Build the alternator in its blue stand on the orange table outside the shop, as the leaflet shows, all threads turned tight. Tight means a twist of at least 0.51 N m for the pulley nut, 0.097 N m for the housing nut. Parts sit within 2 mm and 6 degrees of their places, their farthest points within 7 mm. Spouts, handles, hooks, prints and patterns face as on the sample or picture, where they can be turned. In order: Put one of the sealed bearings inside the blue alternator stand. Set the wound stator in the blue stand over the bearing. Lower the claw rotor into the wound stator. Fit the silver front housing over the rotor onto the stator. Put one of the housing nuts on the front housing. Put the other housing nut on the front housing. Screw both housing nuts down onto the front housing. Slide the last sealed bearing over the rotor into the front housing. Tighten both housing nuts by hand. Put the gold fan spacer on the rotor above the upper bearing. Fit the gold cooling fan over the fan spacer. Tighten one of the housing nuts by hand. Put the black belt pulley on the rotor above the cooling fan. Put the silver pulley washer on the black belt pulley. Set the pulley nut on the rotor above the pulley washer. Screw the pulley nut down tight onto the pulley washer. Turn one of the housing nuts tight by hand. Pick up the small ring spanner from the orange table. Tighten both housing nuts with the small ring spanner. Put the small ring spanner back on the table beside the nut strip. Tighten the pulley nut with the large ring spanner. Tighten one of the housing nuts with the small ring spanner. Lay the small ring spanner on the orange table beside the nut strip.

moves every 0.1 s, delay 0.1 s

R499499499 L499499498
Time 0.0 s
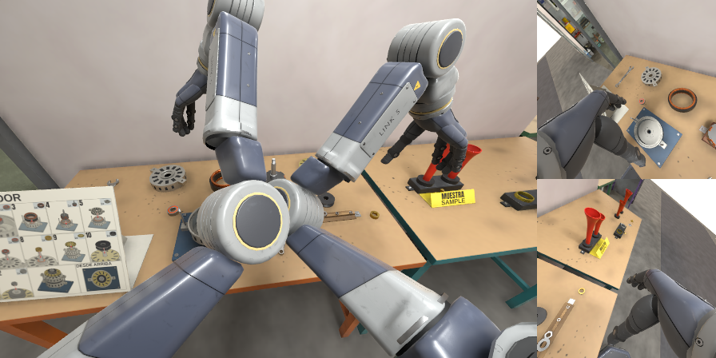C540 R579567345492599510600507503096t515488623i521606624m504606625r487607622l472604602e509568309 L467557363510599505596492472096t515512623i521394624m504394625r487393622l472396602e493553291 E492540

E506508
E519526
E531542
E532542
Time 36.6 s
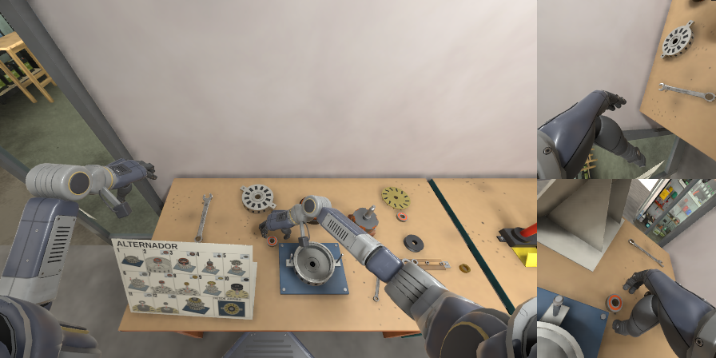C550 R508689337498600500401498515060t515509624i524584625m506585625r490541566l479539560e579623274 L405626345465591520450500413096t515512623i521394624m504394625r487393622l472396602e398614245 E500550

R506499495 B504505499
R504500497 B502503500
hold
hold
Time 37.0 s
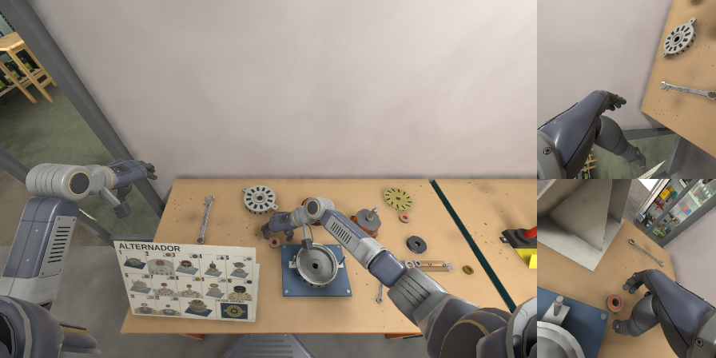C550 R510689336498600500401498515060t515509624i524584625m506585625r490541566l479539560e579624272 L405626345465591520450500413096t515512623i521394624m504394625r487393622l472396602e397614246 E500550

hold
R501499499500496500500
R500500500500490500500
R499500500500486499500
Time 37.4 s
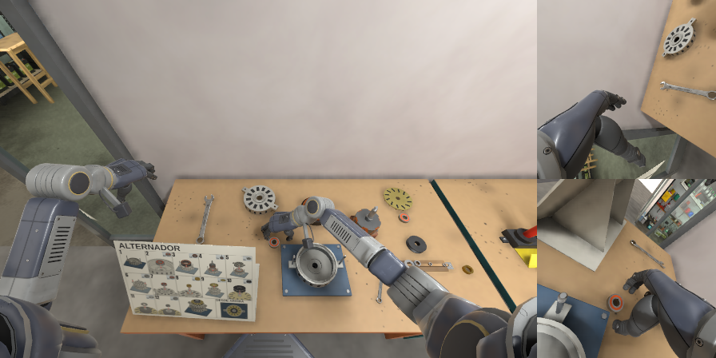C550 R509689336498600500401498510060t515509624i524584625m506585625r490541566l479539560e579623273 L404626345465591520450500413096t515512623i521394624m504394625r487393622l472396602e397614246 E500550

R499500500500483499500
R499500500501482500500
R499500499501482500500
R500500498500482499500
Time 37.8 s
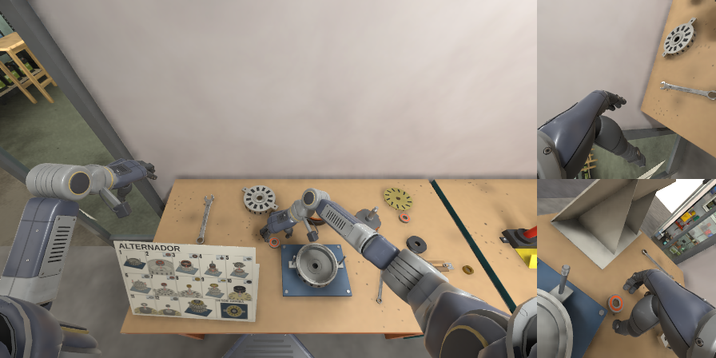C550 R509690336499600500401499485060t515509624i524584625m506585625r490541566l479539560e577620281 L404626345465591520450500413096t515512623i521394624m504394625r487393622l472396602e397614246 E500550

R500500499500483499500
R499500499500487500500
R499500499500491500500
R501499499500495500500
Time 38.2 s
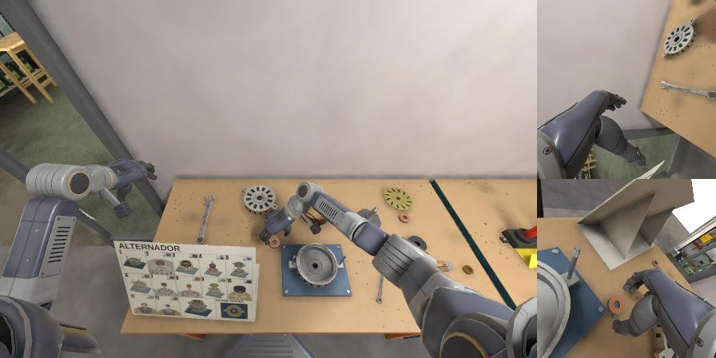C550 R509690336500600500407500463060t515509624i524584625m506585625r490541566l479539560e572616288 L404626345465591520450500413096t515512623i521394624m504394625r487393622l472396602e397614246 E500550

R501499499
hold
hold
R498508499
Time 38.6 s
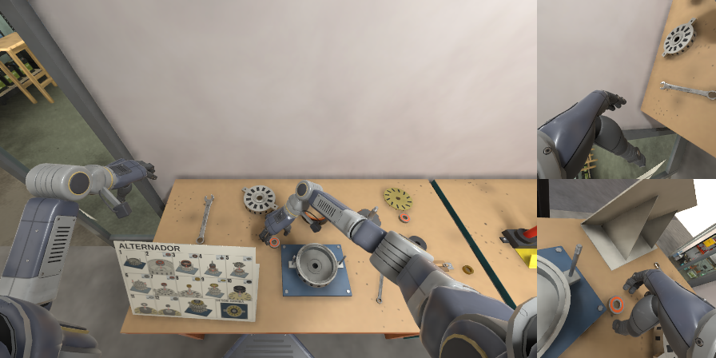C550 R508690336500600500408500461060t515509624i524584625m506585625r490541566l479539560e571615289 L404626345465591520450500413096t515512623i521394624m504394625r487393622l472396602e397614246 E500550

R495516499
R496519498
R498517499501500500500
R500513499
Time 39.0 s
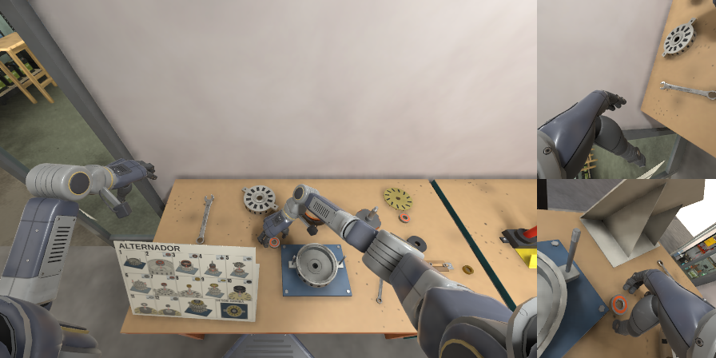C550 R507696336500600500408500461060t515509624i524584625m506585625r490541566l479539560e567615290 L404626345465591520450500413096t515512623i521394624m504394625r487393622l472396602e397614246 E500550

R501509499
hold
R501501498
hold
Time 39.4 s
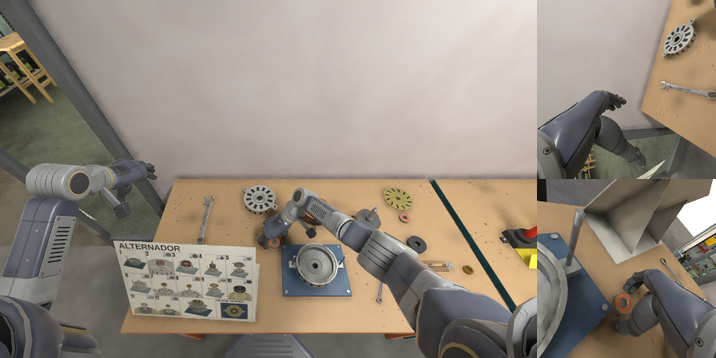C550 R507700336500600500408500461060t515509624i524584625m506585625r490541566l479539560e564616291 L404626345465591520450500413096t515512623i521394624m504394625r487393622l472396602e397614246 E500550

hold
R501498499t500504500i500495500m500496500
Rt500505500
Rt500505500i500494500m500495500
R501499498t500504500i500495500m500496500
R501499498500501500500t500504500i500495500m500496500
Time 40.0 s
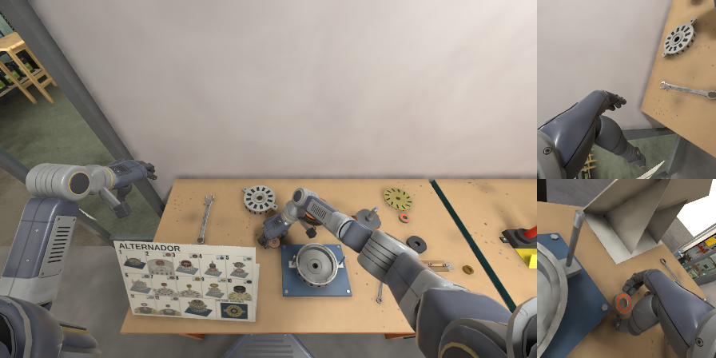C550 R507700336500600500408500461051t515513624i524579625m506581625r490541566l479539560e565616290 L404626345465591520450500413096t515512623i521394624m504394625r487393622l472396602e397614246 E500550

Rt500504500i500496500m500496500
Rt500504500i500496500m500496500
Rt500504500i500496500m500496500
Rt500504500i500496500m500496500
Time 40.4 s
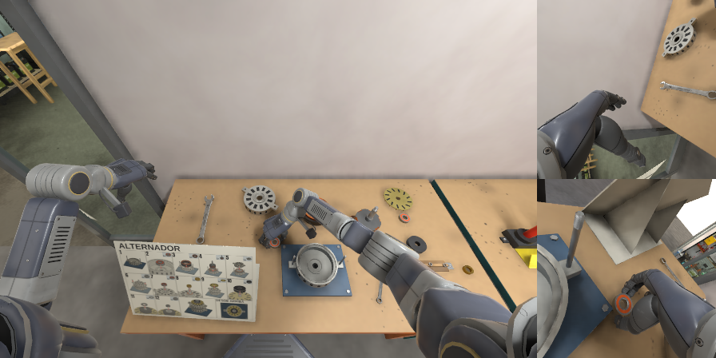C550 R507700336500600500408500461041t515518624i524573625m506575625r490541566l479539560e565616290 L404626345465591520450500413096t515512623i521394624m504394625r487393622l472396602e397614246 E500550

Rt500499500i500501500m500496500
Rt500499500m500496500
Rm500496500
Rt500505499i500498500m500501500
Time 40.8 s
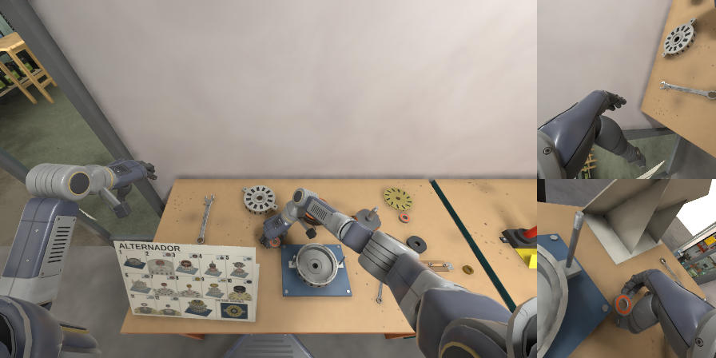C550 R507700336500600500408500462039t515518625i524573625m506571625r490541566l479539560e565616290 L404626345465591520450500413096t515512623i521394624m504394625r487393622l472396602e397614246 E500550

Rt501510499i500496500m500500499r500500497l500500498
R501498499t501509499l501500497
R501492499m500496499r500500497e504497504
R501485499t500507499i499495499m500495499r500500497l501501497
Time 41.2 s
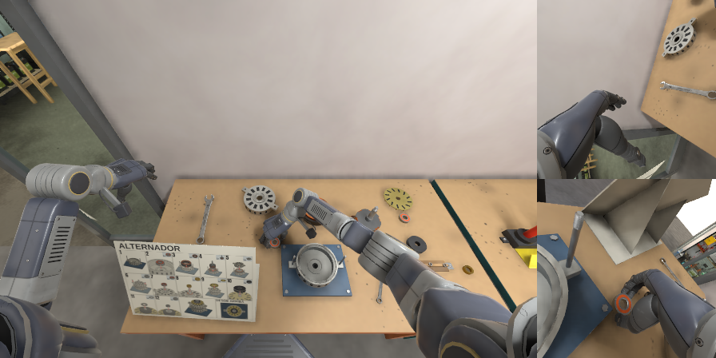C550 R507699336500600500408500461036t515521624i524573626m506572625r490541564l479539558e565616290 L404626345465591520450500413096t515512623i521394624m504394625r487393622l472396602e397614246 E500550

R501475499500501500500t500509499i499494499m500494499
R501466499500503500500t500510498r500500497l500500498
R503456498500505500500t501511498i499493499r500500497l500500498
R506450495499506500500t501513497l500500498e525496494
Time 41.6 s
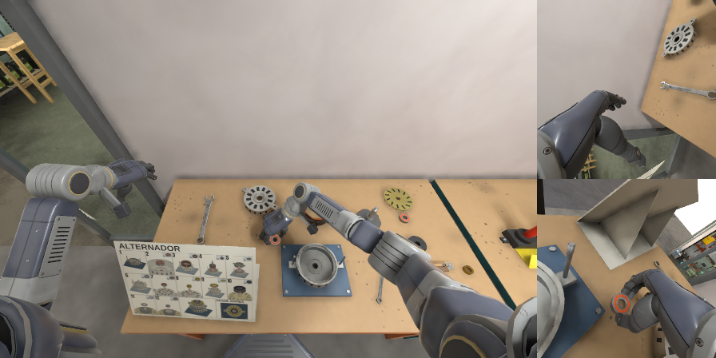C550 R507689336500600500407500463035t515521624i524572625m506569625r491541561l479540555e571615289 L404626345465591520450500413096t515512623i521394624m504394625r487393622l472396602e397614246 E500550

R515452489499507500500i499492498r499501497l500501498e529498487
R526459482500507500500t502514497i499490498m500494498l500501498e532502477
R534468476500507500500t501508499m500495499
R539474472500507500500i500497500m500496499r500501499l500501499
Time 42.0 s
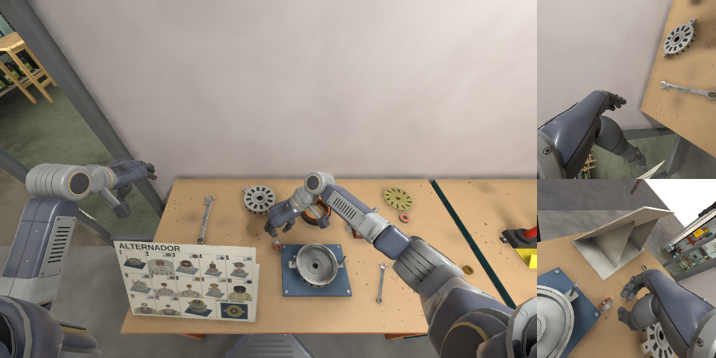C550 R513670332500600500404500473016t516533622i523564624m506565624r490541557l479541552e584615282 L404626345465591520450500413096t515512623i521394624m504394625r487393622l472396602e397614246 E500550

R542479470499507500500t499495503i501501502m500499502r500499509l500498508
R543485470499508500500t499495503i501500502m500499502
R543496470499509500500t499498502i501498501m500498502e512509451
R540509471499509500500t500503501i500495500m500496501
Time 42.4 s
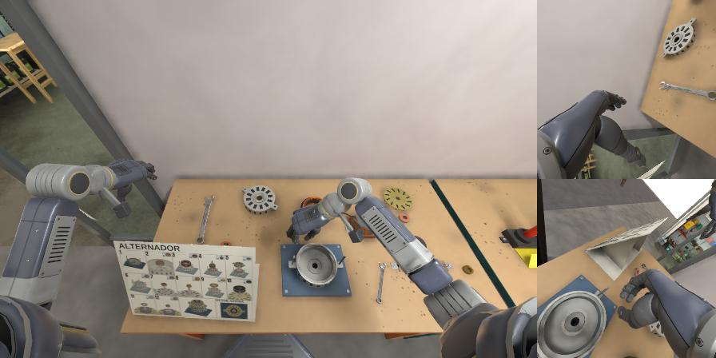C550 R530660320500600501401500484015t515532624i523563625m506562625r490540564l478539558e594620263 L404626345465591520450500413096t515512623i521394624m504394625r487393622l472396602e397614246 E500550

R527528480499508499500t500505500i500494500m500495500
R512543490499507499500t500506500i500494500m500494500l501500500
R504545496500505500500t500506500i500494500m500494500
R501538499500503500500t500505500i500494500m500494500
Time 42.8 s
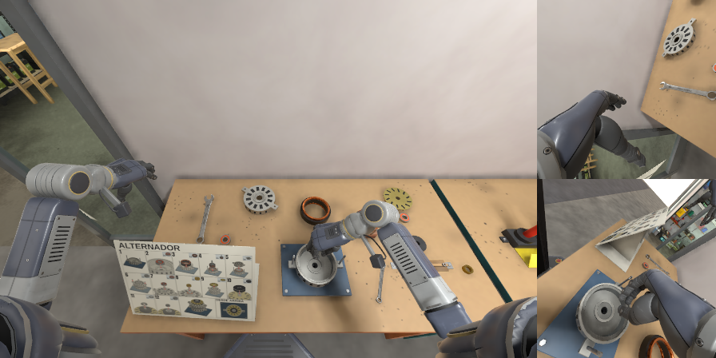C550 R542670312500600500400500497005t515537625i524557626m506557626r490540566l478539560e591625245 L404626345465591520450500413096t515512623i521394624m504394625r487393622l472396602e396614247 E500550

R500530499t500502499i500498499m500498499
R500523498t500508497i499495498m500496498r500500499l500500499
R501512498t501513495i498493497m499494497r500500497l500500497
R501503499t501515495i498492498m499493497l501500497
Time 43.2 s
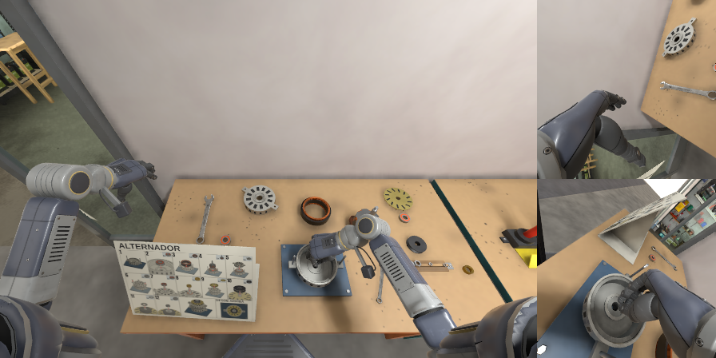C550 R542684312500600500400500500000t515542624i524552625m506552625r490540566l479539559e588627242 L404626345465591520450500413096t515512623i521394624m504394625r487393622l472396602e397614246 E500550

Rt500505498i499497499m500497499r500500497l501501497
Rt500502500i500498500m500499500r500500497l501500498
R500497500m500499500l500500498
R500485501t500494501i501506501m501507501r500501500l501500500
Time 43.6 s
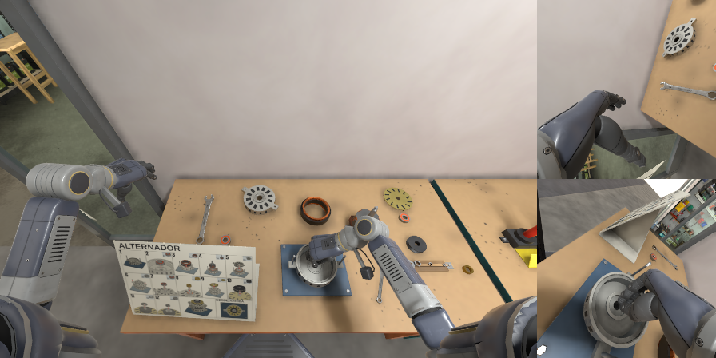C550 R542685312500600500400500500000t515543624i524551626m506551625r490540562l479540556e587627243 L404626345465591520450500413096t515512623i521394624m504394625r487393622l472396602e397614246 E500550

R499472504t500479501i502521501m501520501r500500502l500500502e510494508
R492464512500498500500t500472500i501530500m500529500r500499503l500500504e513491521
R482463520500495500500t500474499i499526498r500499503e512489537
R471476528500492500500i498515498m500514499r500500502e506487552
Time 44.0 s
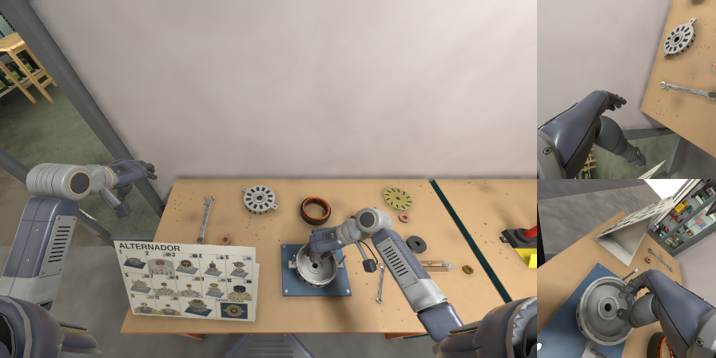C550 R541675315501600500400501499030t515524625i525569627m507570626r490540563l479539557e591625247 L404626345465591520450500413096t515512623i521394624m504394625r487393622l472396602e397614246 E500550

R462491534500489500500r500500502l500500501e497485561
R458499537500488501500m500503500r500501501e488483564
R456501536501488501500e479481561
R456505530501488501500e471482553
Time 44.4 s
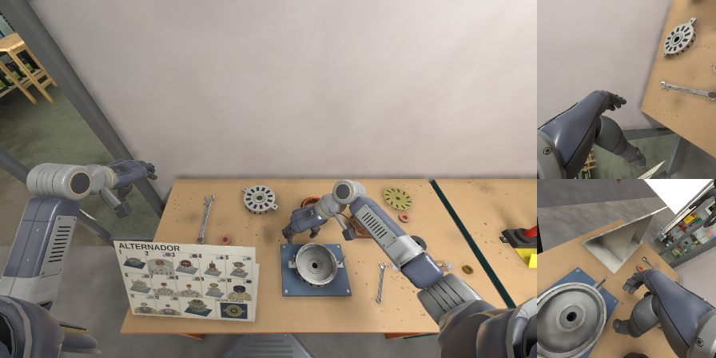C550 R526669329501600499401501484059t515509624i524584625m507584625r490540566l479539559e590618272 L404626345465591520450500413096t515512623i521394624m504394625r487393622l472396602e396614246 E500550

R457512522501489501500e465485543
R461521510501492500500e466493528
R466528498501495500500e470500514
R471533490501496501500
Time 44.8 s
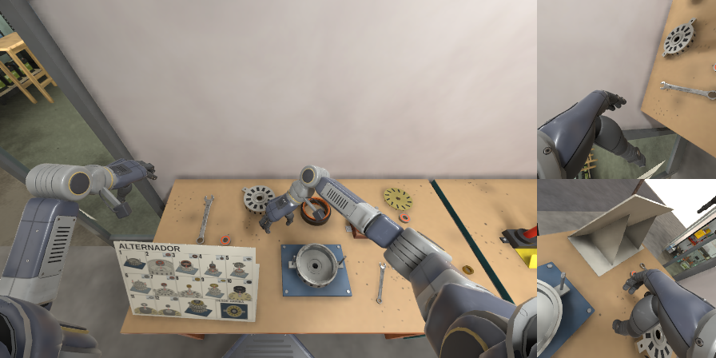C550 R507674339501600499405500469060t515509624i524584625m506584625r490540566l479539559e576612290 L404626345465591520450500413096t515512623i521394624m504394625r487393622l472396602e397614245 E500550

R474533488501496501500
R479528489
R484520491501498500500
R492511494
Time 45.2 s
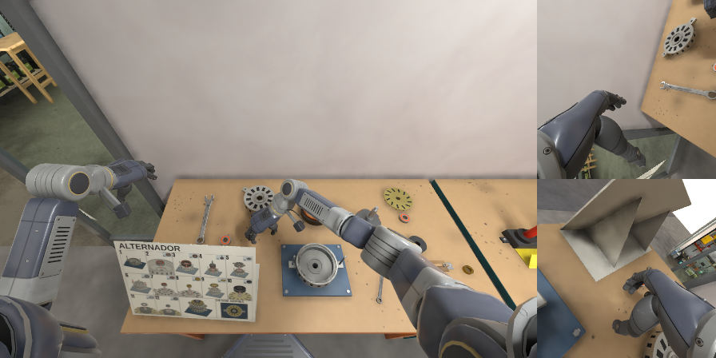C550 R495687335500600499407500464060t515509624i524584625m506584625r490540566l479539559e565614292 L404626345465591520450500413096t515512623i521394624m504394625r487393622l472396602e397614246 E500550

hold
hold
hold
hold
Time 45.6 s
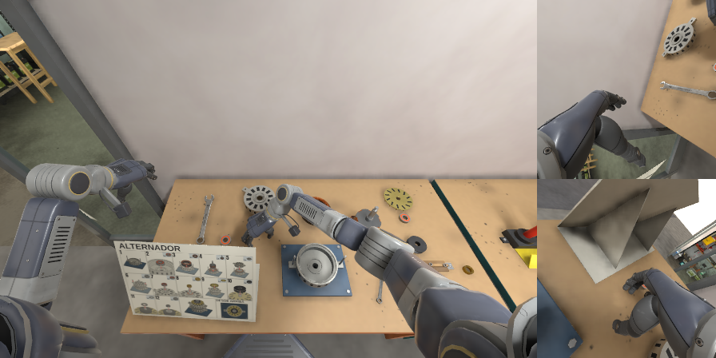C550 R493690334500600500407500463060t515509624i524584625m506584625r490540566l479539559e563615292 L405626345465591520450500413096t515512623i521394624m504394625r487393622l472396602e397614246 E500550

B500501500
B501508500
B503520500
B506534500
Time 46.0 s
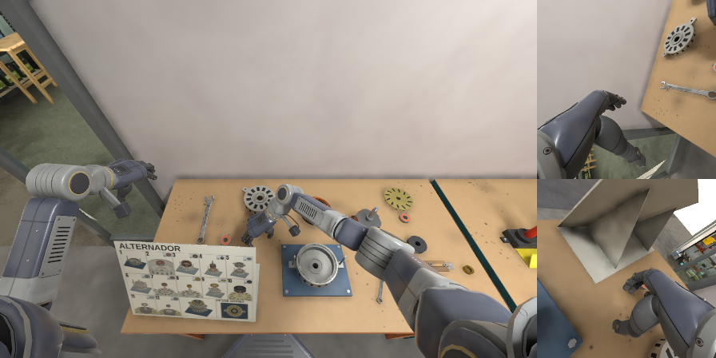C550 R492690334500600500407500463060t515509624i524584625m506584625r490540566l479539559e562615292 L404626345464591520450500413096t515512623i521394624m504394625r487393622l472396602e396614246 E500550

R495500500 B508544500
B508549501
B508549501
B507544500
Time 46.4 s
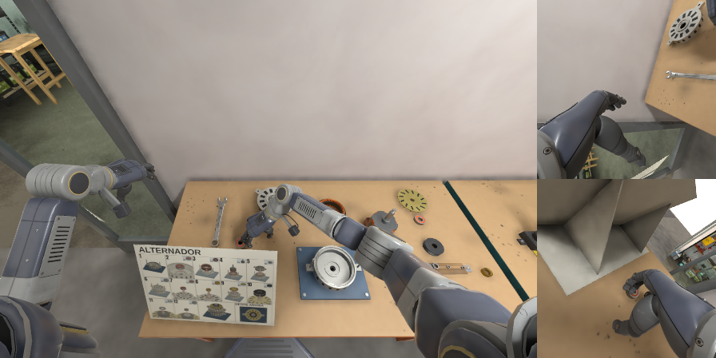C550 R492690334500600500407500463060t515509624i524584625m506584625r490540566l479539559e562614292 L404626345465591520450500413096t515512623i521394624m504394625r487393622l472396602e396614246 E500550

B505534500
B503520500
hold
hold
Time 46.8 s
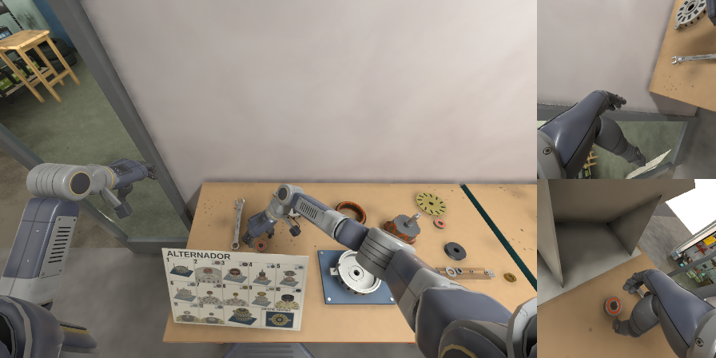C550 R495690333501600500407501463060t515509624i524584625m506584625r490540566l479539559e566615291 L406626345465592520450500413096t515512623i521394624m504394625r487393622l472396602e400614245 E500550

hold
hold
hold
hold
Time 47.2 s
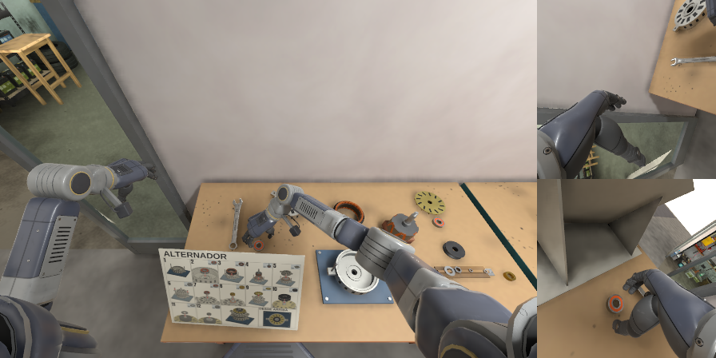C550 R492690334500600500407500463060t515509624i524584625m506584625r490540566l479539559e562615292 L404625345464591520450500413096t515512623i521394624m504394625r487393622l472396602e395614246 E500550

hold
hold
hold
hold
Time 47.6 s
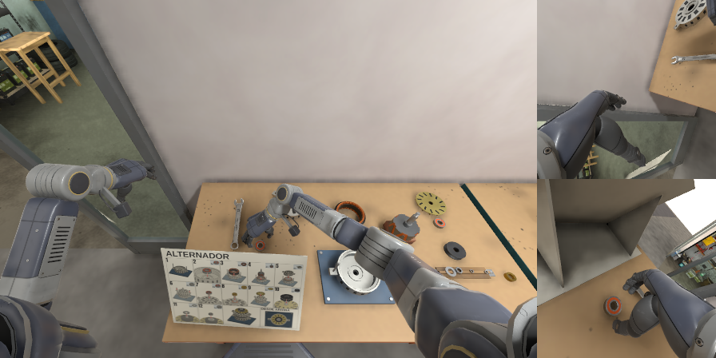C550 R493690334500600500407500463060t515509624i524584625m506584625r490540566l479539559e564615292 L405626345465591520450500413096t515512623i521394624m504394625r487393622l472396602e398614246 E500550

R501507497 L501499499
R500515496
R501518496
R501516498
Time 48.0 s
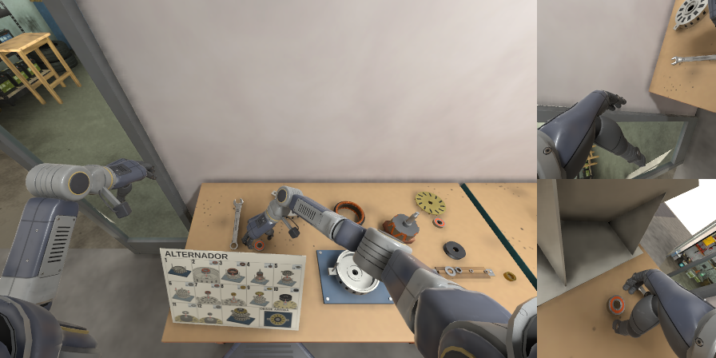C550 R493694333500600500407500463060t515509624i524584625m506584625r490540566l479539559e561615292 L404626345465591520450500413096t515512623i521394624m504394625r487393622l472396602e397614246 E500550

R501512499
R501508499
hold
hold
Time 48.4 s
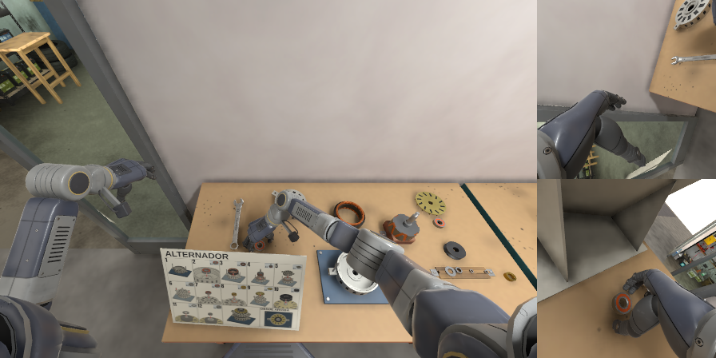C550 R493699333500600500407500463060t515509624i524584625m506584625r490540566l479539559e558616291 L404626345465591520450500413096t515512623i521394624m504394625r487393622l472396602e397614246 E500550

hold
Rt500507500i500495500m500495500
hold
Ri500495500m500495500
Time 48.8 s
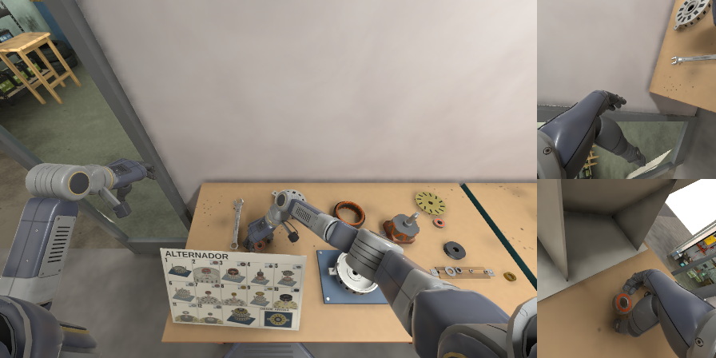C550 R493700333500600500407500463054t515513624i524581625m506581625r490540566l479539559e558616291 L404626345465591520450500413096t515512623i521394624m504394625r487393622l472396602e397614246 E500550

Rt500504500i500495500m500495500
Rt500504500i500495500m500495500
Ri500495500m500495500
Rt500503500i500495500m500495500
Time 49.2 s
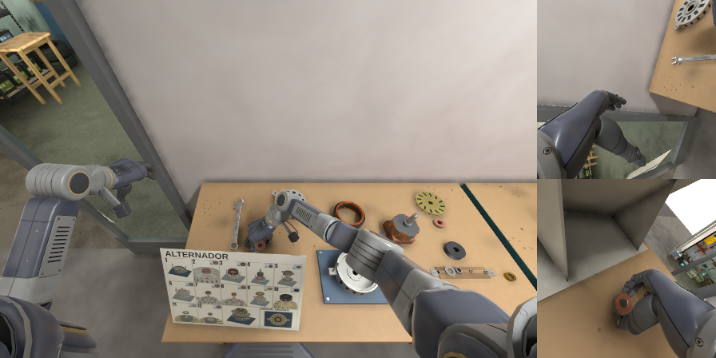C550 R493700333500600500407500463042t515518624i524575626m506575625r490540566l479539559e558616291 L404626345465591520450500413096t515512623i521394624m504394625r487393622l472396602e397614246 E500550

Rt500503500i500495500m500495500
Rt500499500i500499500m500495500
Rm500498500
Rt500506499i500497499m500498499
Rt501512499i500494499m500497499r500500497l500500497
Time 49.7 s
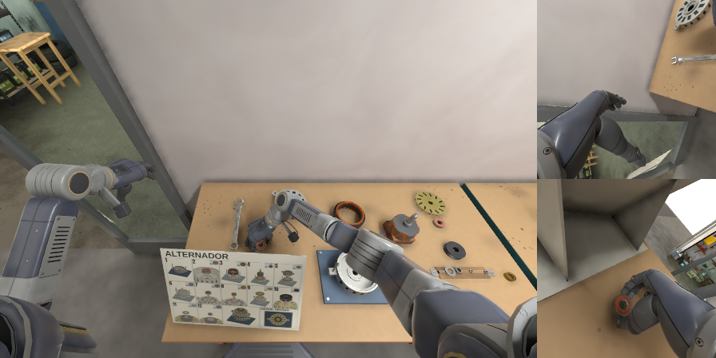C550 R493700333500600500407500463038t515517624i524572626m506570626r490540566l479539559e558616291 L404626345465591520450500413096t515512623i521394624m504394625r487393622l472396602e397614246 E500550

Rt501508499i500496499m500498499
Rt501508499i499496499m500497499r500500497l501500497
Rt501509499i499495499m500496499r500500497l501501498
Rt501510498i499494499l501501498
Rt501511498i499493499m500495498r500500497l500500498
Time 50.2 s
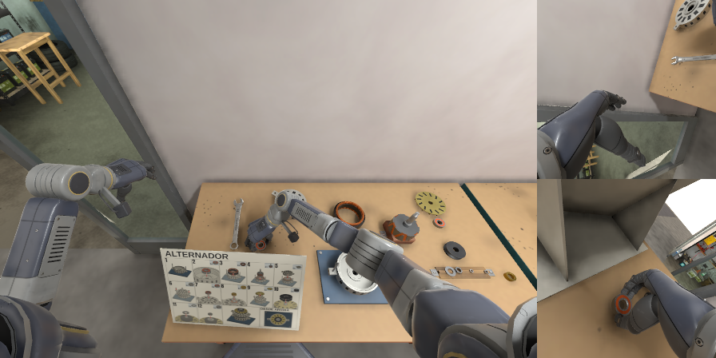C550 R493700333500600500407500463036t515520624i524571625m506570625r490540561l479540555e558616291 L404626345465591520450500413096t515512623i521394624m504394625r487393622l472396602e397614246 E500550

R501497498l500500498
R501492498t501511498m500494498r500501497l500500498
R502485499t501512498l500501498
R504477500
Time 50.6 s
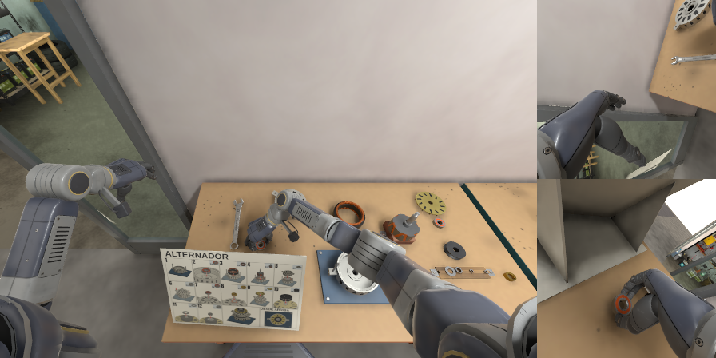C550 R493697333500600500407500463035t515520624i524571625m506570625r490541558l479540553e559616291 L404626345465591520450500413096t515512623i521394624m504394625r487393622l472396602e397614246 E500550

R510471501t501513498i499493499r499501499l500501499
R520467503500501500500t501514497i499492498l500501499e526496498
R533469502500503500500t501515497m500493498r500501499e532497494
R545474501500504500500r500501499
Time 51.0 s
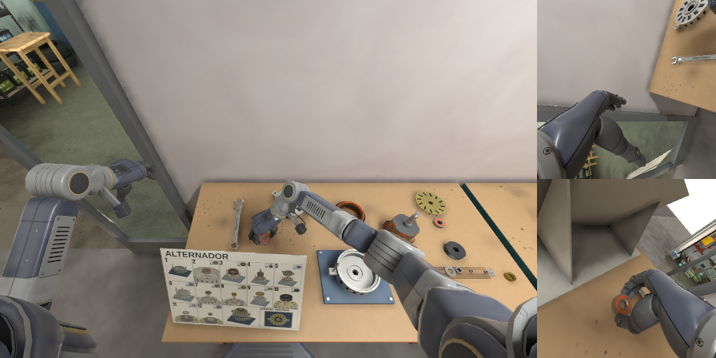C550 R499685334500600501407500464035t515520624i524571625m507570625r490542557l478542551e568615290 L404626345465591520450500413096t515512623i521394624m504394625r487393622l472396602e397614246 E500550

R551479500499504500500r500501499
R552481499499505500500
R552481499500505500500e529499481
R552481499500505500500e527497483
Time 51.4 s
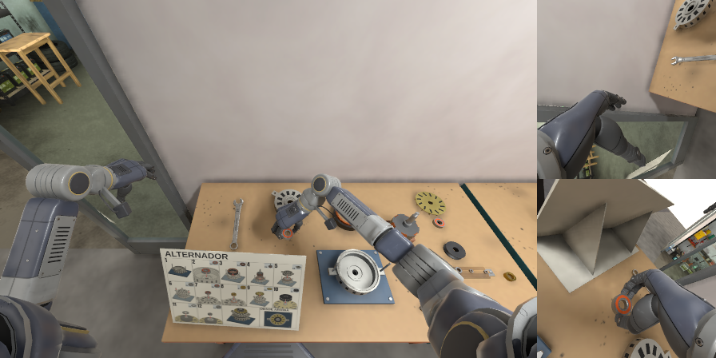C550 R520676334500600500404500471035t515520624i524571625m507569625r490543556l478542551e582616282 L404626345465591520450500413096t515512623i521394624m504394625r487393622l472396602e397614246 E500550

R552481498499504500500e524497483
R552482495499504500500e522497481
R551485489500505500500e520499476
R550489481500507499500e518502468
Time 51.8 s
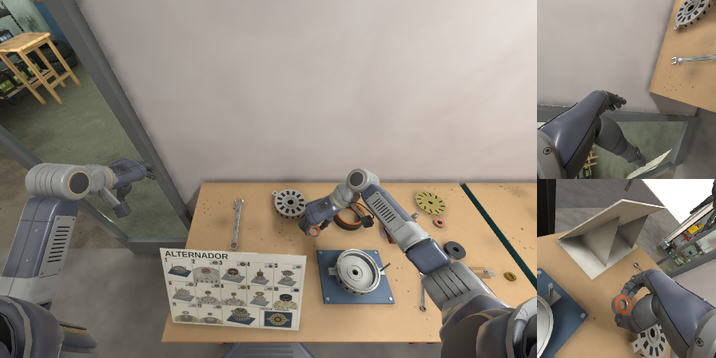C550 R543668333499600500403499477035t515520624i524571625m507569625r490543556l478542551e593615273 L404626345465591520450500413096t515512623i521394624m504394625r487393622l472396602e397614246 E500550

R547493472499507499500
R543496465499507500500
R540499462500507500500
R538501461500507500500
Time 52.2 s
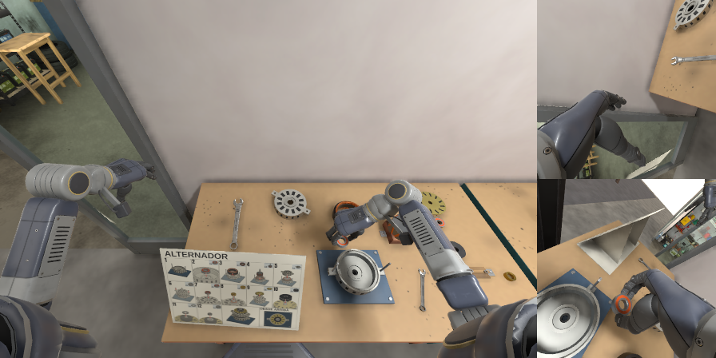C550 R562665321499600500401499488035t515520624i524571625m507569625r490543556l478542551e599618256 L404626345465591520450500413096t515512623i521394624m504394625r487393622l472396602e396614246 E500550

R533510464499506499500e496505461
R525522471499504499500
R516532481499502500500
R507536490499501500500
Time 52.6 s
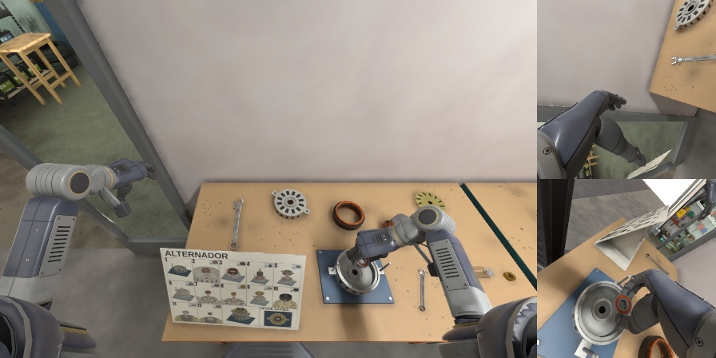C550 R575672308500600501400500496035t515520624i524571625m507569625r490543556l478542551e596621239 L404626345465591520450500413096t515512623i521394624m504394625r487393622l472396602e396614246 E500550

R501534496
R500527498
R499517499
R500507499
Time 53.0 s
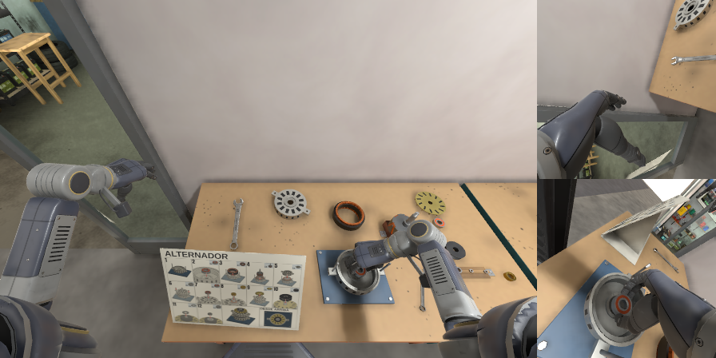C550 R576685306500600500400500496035t515520624i524571625m507569625r490543556l478542551e593624237 L404626345465591520450500413096t515512623i521394624m504394625r487393622l472396602e396614246 E500550

hold
hold
hold
R498504500t502524494i499487497m499489497r500500501
R496508501t504536488i498481495m499484494
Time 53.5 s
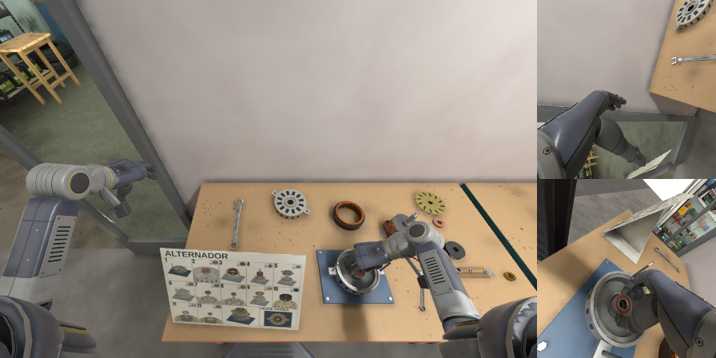C550 R576686306500600500400500496035t515520624i524571625m507569625r490543556l478542551e592624238 L404626345465591520450500413096t515512623i521394624m504394625r487393622l472396602e396614246 E500550

R497509501t504536487
R499507500t504537487i497480494m499483493r500500499
R501505500
R501505501
